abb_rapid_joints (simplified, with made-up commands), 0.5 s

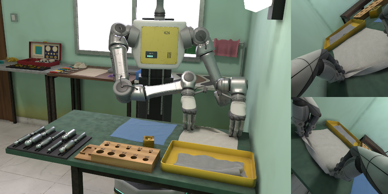R joints 46 3 -71 96 5 -103 89, 537 134 798, 2 0 -100, 99 -11 2, 0, tips 16 36 136, 25 51 135, 7 54 137, -11 51 132. L joints 13 25 -7 113 25 -82 8, 607 314 798, 2 -1 -100, -97 23 -2, 0, tips 16 -38 136, 25 -53 135, 7 -52 136, -11 -51 131. Torso joints 698. Base. Camera 1780 -116 1303, -96 3 -28, 2 100 2
T_ROB_R: MoveAbsJ [45.6,2.9,-70.7,96.3,5.0,-102.8,88.6], v10, fine, tool0;
T_ROB_R: g_MoveTo 0.0;
T_ROB_R: Set_thumb [16.0,36.2,136.2];
T_ROB_R: Set_index [25.0,51.0,134.7];
T_ROB_R: Set_middle [6.6,53.7,136.6];
T_ROB_R: Set_ring [-11.1,51.3,131.6];
T_ROB_L: MoveAbsJ [13.4,24.6,-6.9,112.9,24.7,-81.9,7.8], v10, fine, tool0;
T_ROB_L: g_MoveTo 0.0;
T_ROB_L: Set_thumb [16.3,-38.2,136.5];
T_ROB_L: Set_index [25.2,-52.9,135.3];
T_ROB_L: Set_middle [6.8,-52.3,136.1];
T_ROB_L: Set_ring [-11.1,-51.3,131.4];
Set_torso [698.5];
Set_base [0.0,0.0,0.0];

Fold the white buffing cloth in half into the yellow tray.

T_ROB_R: MoveAbsJ [45.7,2.9,-70.6,96.7,4.9,-103.3,88.4], v10, fine, tool0;
T_ROB_R: Set_thumb [18.9,58.7,129.3];
T_ROB_R: Set_index [22.7,43.5,131.8];
T_ROB_R: Set_middle [6.0,47.0,133.3];
T_ROB_R: Set_ring [-11.1,51.9,131.6];
T_ROB_L: MoveAbsJ [13.4,24.6,-6.8,113.3,24.8,-82.0,7.8], v10, fine, tool0;
T_ROB_L: Set_thumb [19.1,-61.3,128.7];
T_ROB_L: Set_index [22.3,-44.3,131.4];
T_ROB_L: Set_middle [5.5,-46.4,133.0];
T_ROB_L: Set_ring [-11.1,-51.2,131.4];
Set_base [0.0,0.1,0.0];
